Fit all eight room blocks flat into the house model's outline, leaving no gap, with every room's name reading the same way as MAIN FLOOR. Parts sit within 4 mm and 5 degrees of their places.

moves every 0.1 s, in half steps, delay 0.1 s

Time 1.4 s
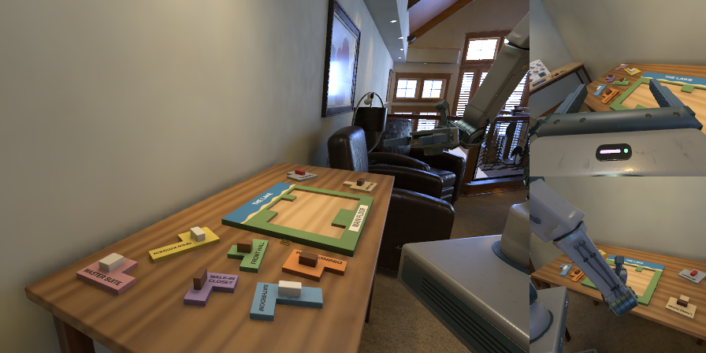C516 R588529430406507466468519593110e649450404

hold
R486504498
R463510496502502498500
R433520492505504491500
R410528488508508485500
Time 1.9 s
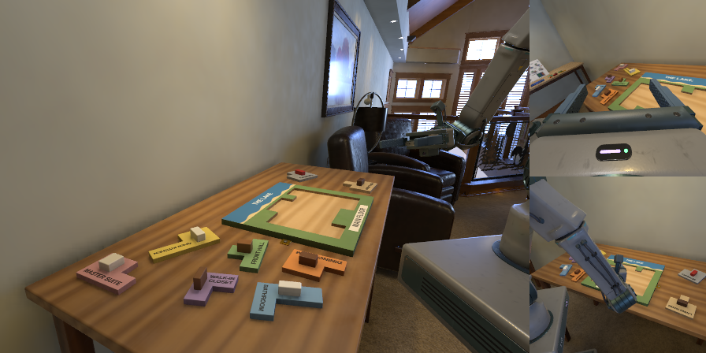C516 R584530430406508467469519593110e648450405

R395532484510512481500
R393534484512514478460
R395536480511514477460
R395538478511514477460
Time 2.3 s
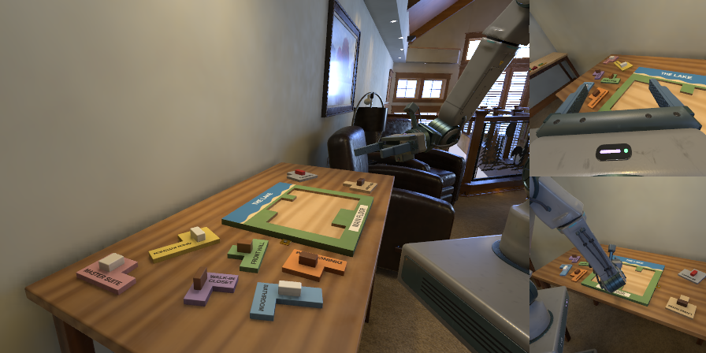C516 R563537427406522475478516596093e639447403

R396540474511514477462
R398540472511516477500
R401540467511516475500
R403540463509514475500
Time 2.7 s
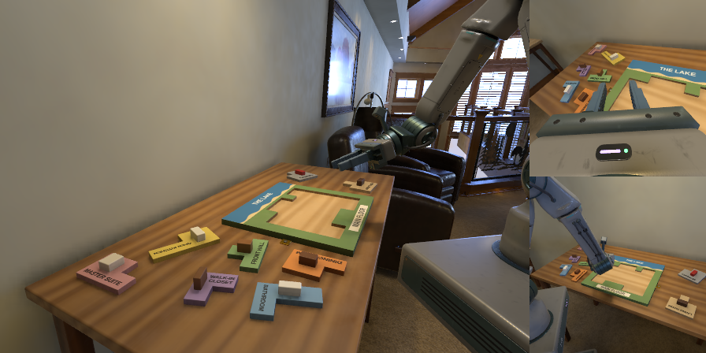C516 R542544421409538486490511599039e629445400

R405542459507514475500
R408544456507514477500
R412544450507514475500
R417542443507514475500
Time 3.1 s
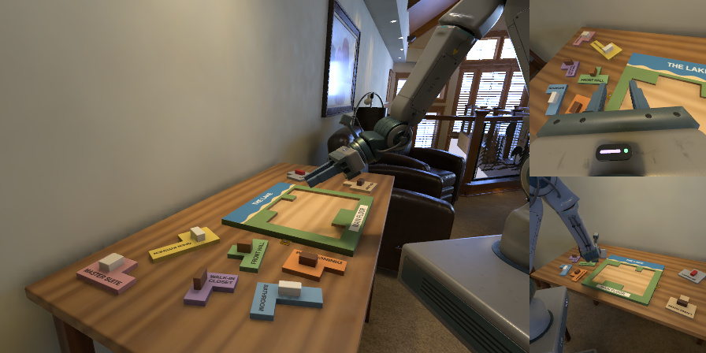C516 R523553413415553497501507600039e617446399

R429538444505514477500
R446532450504510481500
R459526459502508486500
R463524462503508488500e442502449
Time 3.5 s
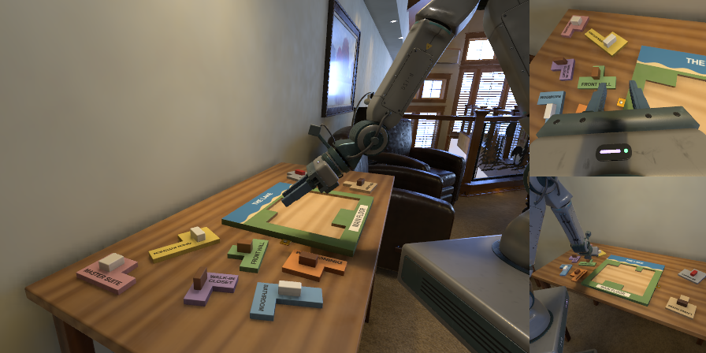C516 R509560402424565505509503600039e601447393

R467524462503508488500e439502429
R471520463503508488500e442500416
R475518463501506490500e447504414
R473516463501506492500e452506419
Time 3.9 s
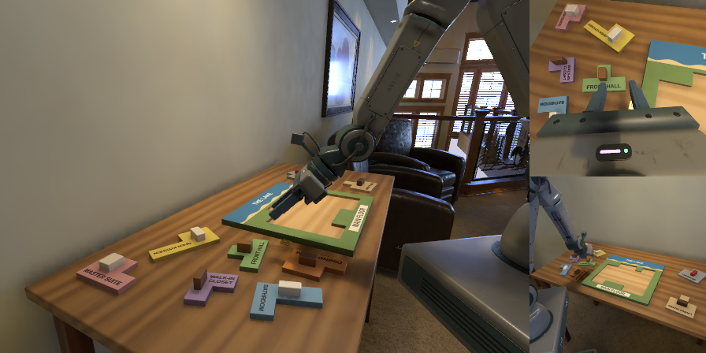C516 R503565394430571510515501599039e590447381

R475518461e459512428
R480512468502502498500e471510445
R492508483e484506470
hold
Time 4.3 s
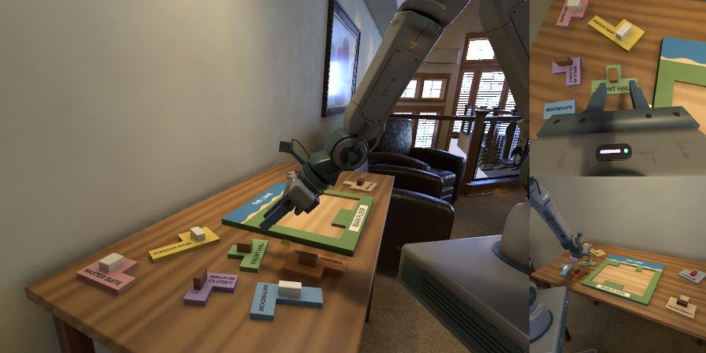C516 R499568387433573511516500599039e581449367

hold
hold
R481520496
R463540496500502500500
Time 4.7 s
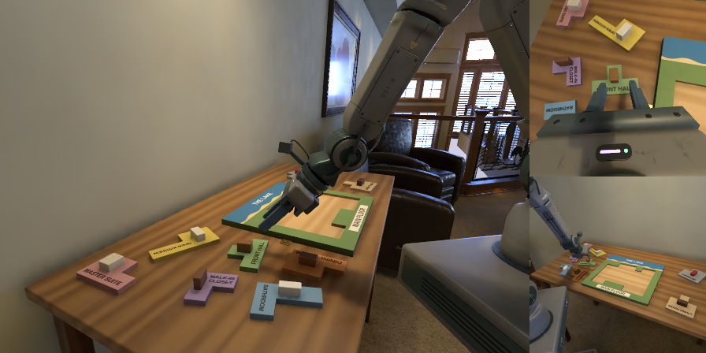C516 R498568387433573511517500599039e581449366

R449556498e428548474
R450556500e430552468
R460546503e442546471
R472534503e459534477
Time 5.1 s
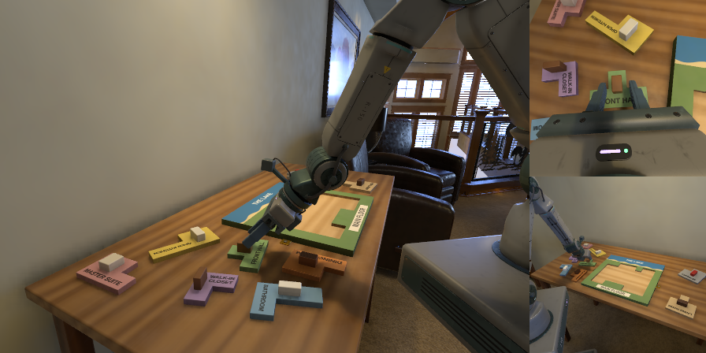C516 R489579386433573512517500598039e569458362

R486516504e480518484
hold
hold
R502500500500500500461
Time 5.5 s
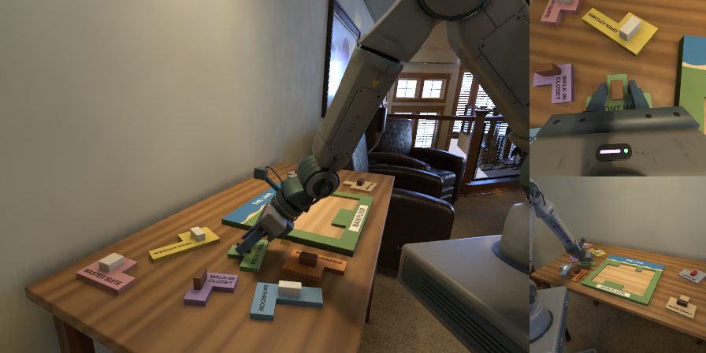C516 R486582387433573512517500598039e563462359

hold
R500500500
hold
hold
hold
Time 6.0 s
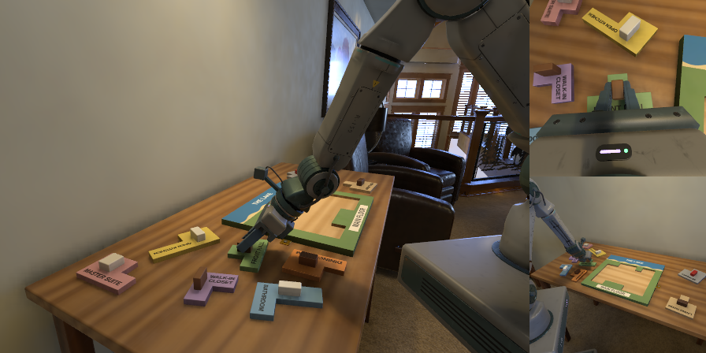C516 R486582387433573512517500598019e563462359

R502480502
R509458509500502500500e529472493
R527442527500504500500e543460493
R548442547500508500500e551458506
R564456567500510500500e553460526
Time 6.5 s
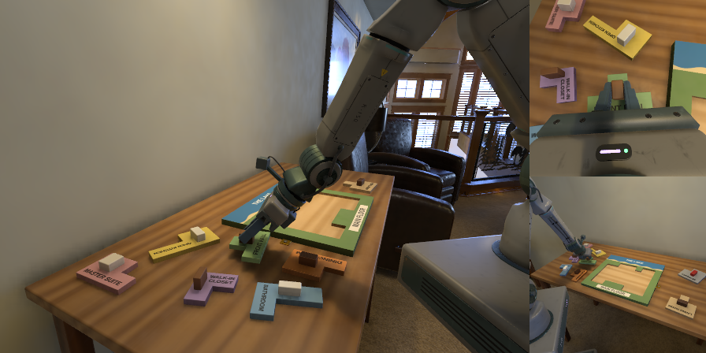C516 R488575389433573513518500598020e568458358

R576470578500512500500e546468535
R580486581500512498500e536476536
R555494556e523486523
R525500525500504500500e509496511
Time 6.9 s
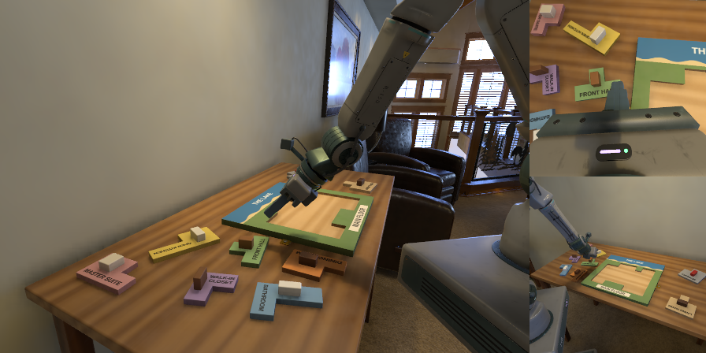C516 R502568403434573518526500597000e578451364

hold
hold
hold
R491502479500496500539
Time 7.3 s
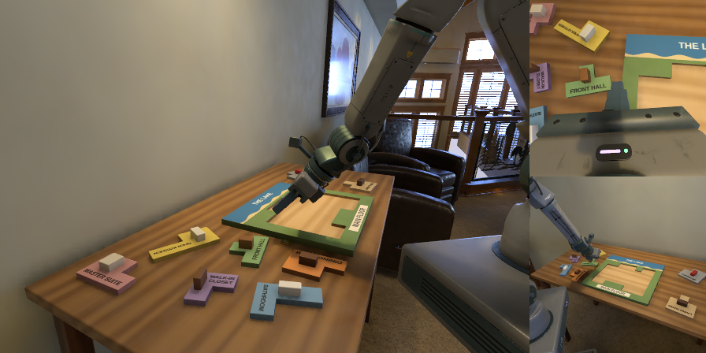C516 R505568407434573519528500596000e579451365

R481504456500492500500
R470506435500490500500
R468506431500488500500
R472506437500488500500
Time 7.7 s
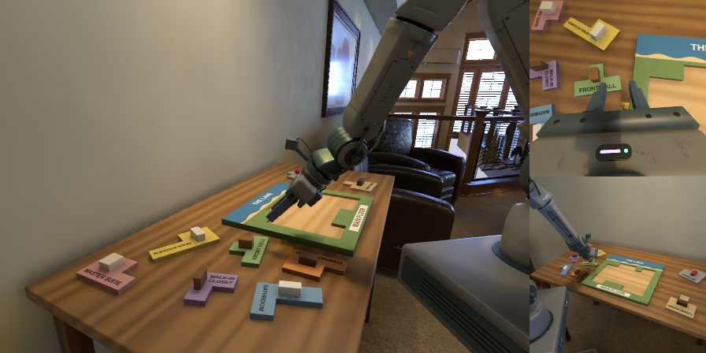C516 R502569399434573516523500597039e578451362

R478504452500492500500
R489502473500496500500
hold
R500500500
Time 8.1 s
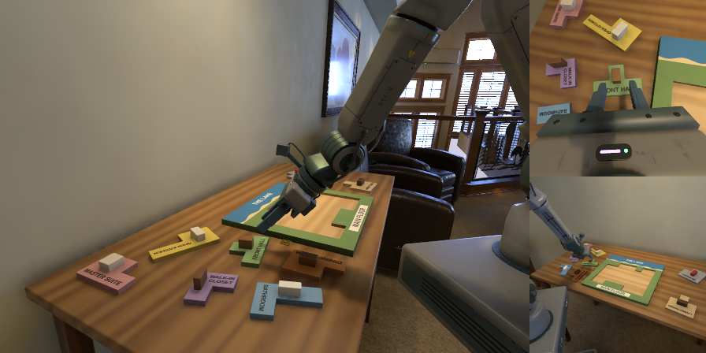C516 R497570389433573512518500598039e576452357

hold
hold
R484516504
R468532506
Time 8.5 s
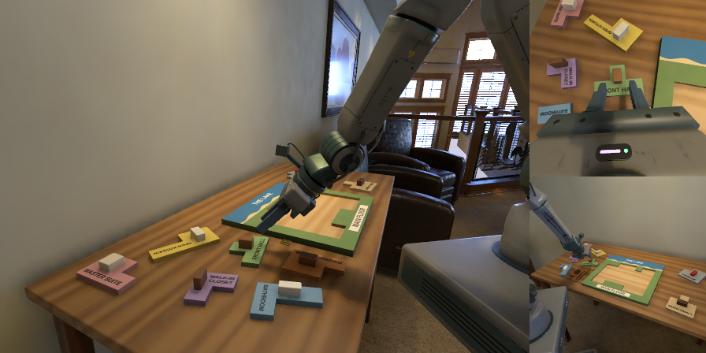C516 R497570389433573512517500598039e576452358

R455548507
R455548507
R464540506
R476530505
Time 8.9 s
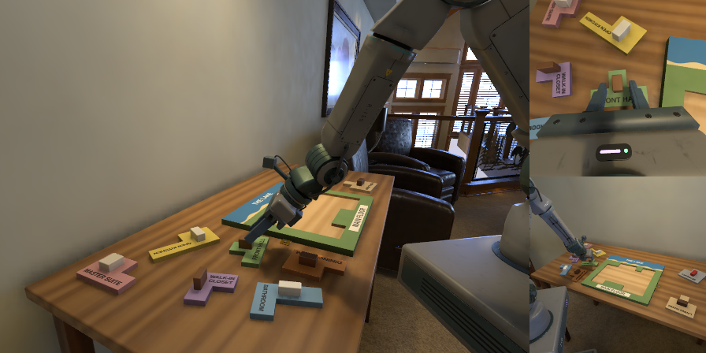C516 R490578390433573512517500598039e566460358

R488514503
hold
R500500500
R502500500500500500461
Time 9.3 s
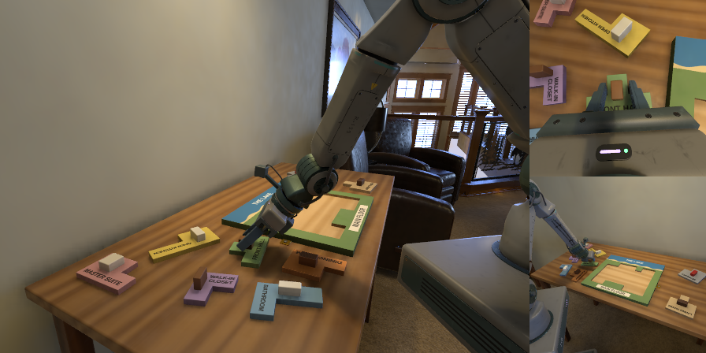C516 R486582391433573512517500598039e562463358

hold
R500498500
hold
hold
hold
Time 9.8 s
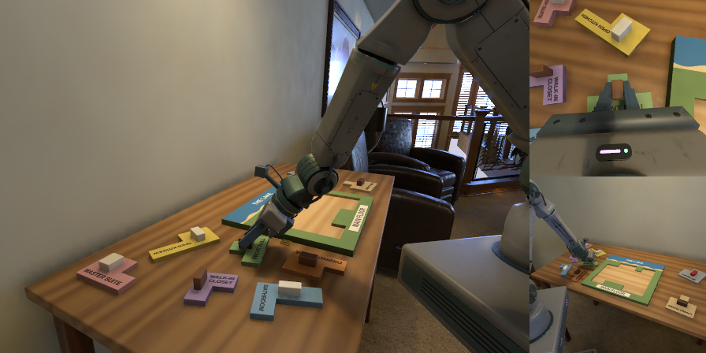C516 R486582391433573512517500598019e562463358

R502480502
R509460507
R527444525500504500500
R545442543500508500500
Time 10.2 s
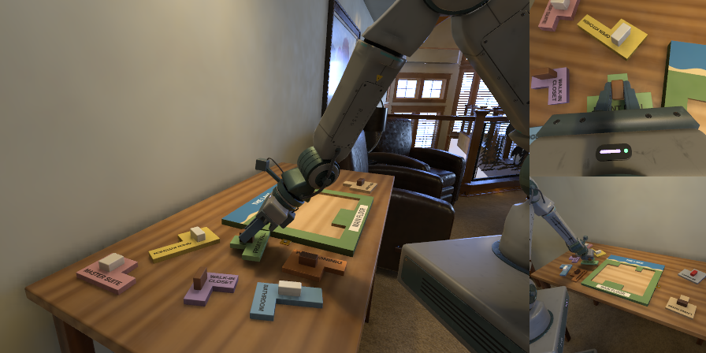C516 R487577392433573512518500598019e565461359

R563454559498510500500
R575468570498512500500
R580484577500512500500
R582490577500512500500
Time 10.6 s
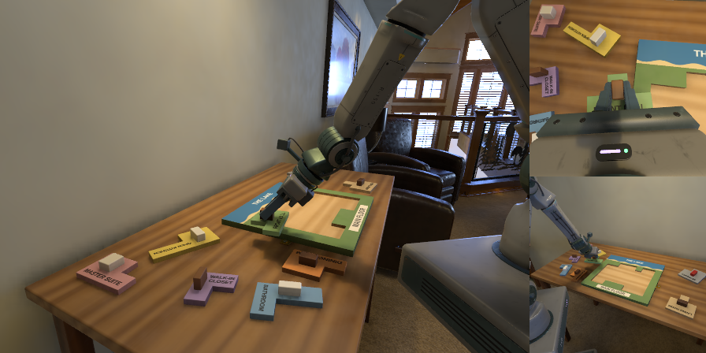C516 R500569404434573516525501597019e576452365

R582496577500514500500
R582498577500514500500
R582502577500512498500
R582502577500512498500
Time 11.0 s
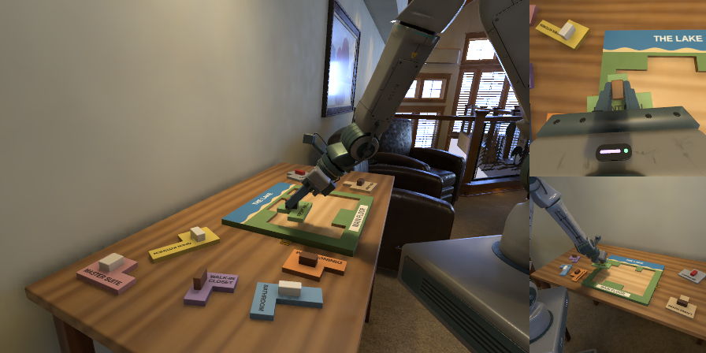C516 R517568420436573522533500594019e582449371

R580504577500514500500
R577508571500514500500
R568514562500510500500
R554520552500506500500
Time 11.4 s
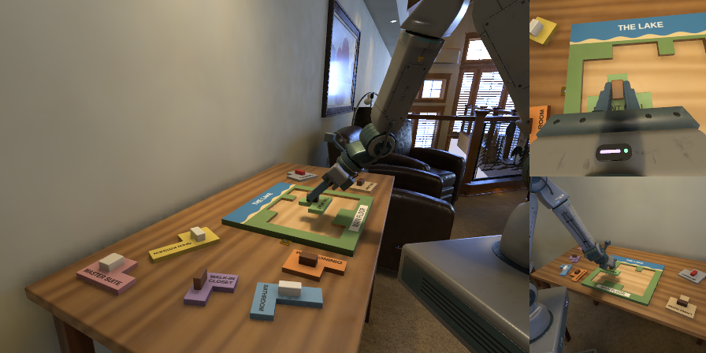C516 R532569435438573528542501591019e586449379

R536524532
R518526516
R506518503
R500508502
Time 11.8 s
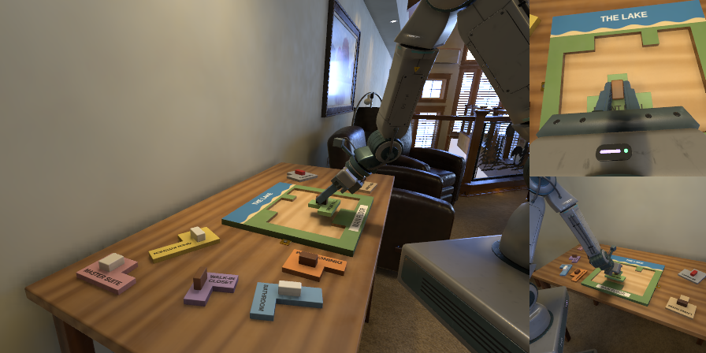C516 R539574441439573529543500590019e584452385

hold
R500500500
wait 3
R500506504502500500500
R503514508504500502500
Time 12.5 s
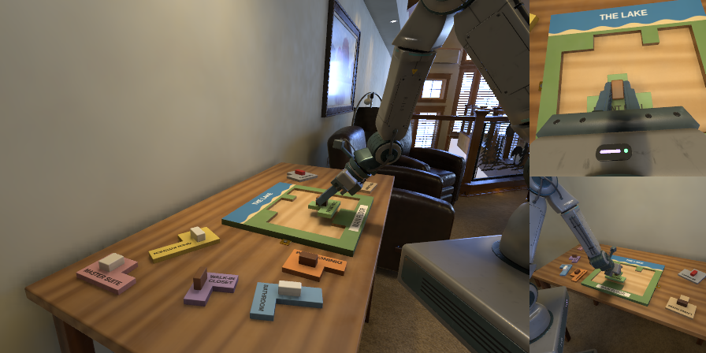C516 R539575441439573529543500590019e583453386

R503518506
R502516502
R502514500
R502514500
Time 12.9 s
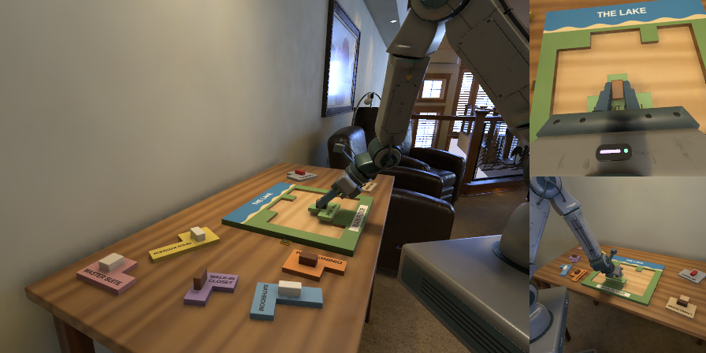C516 R539578442438572530543499590019e579455388

R502512500
R502508498
R502504498
hold
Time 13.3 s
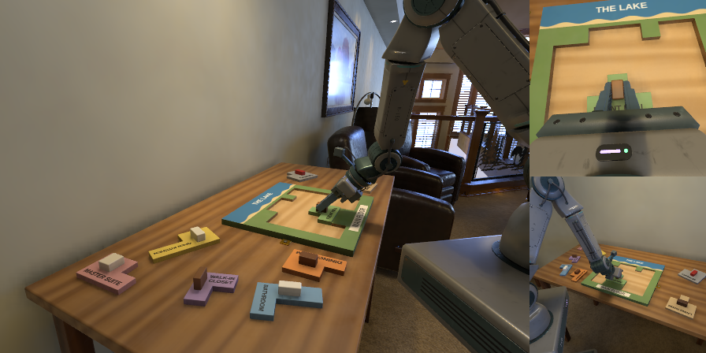C516 R539580442438572530543499590019e577457389

hold
R500502500500500500512
hold
hold
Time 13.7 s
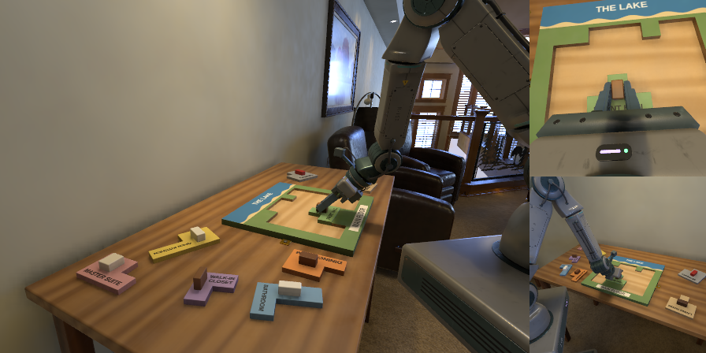C516 R539580442438573530543500590031e577457389

hold
hold
hold
R500474500e516482484
R500450500
